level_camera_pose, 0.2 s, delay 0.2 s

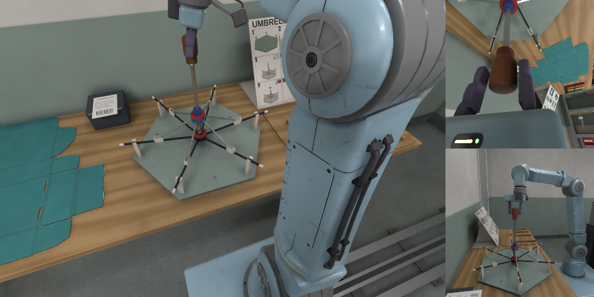R -70 203 459, -18 98 1, -1 1 -100, 43. Base. Camera 1267, 0 75 66, 100 0 0
R483551365482598501499501400043 B500500500

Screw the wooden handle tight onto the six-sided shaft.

R484551365500600500528500404043
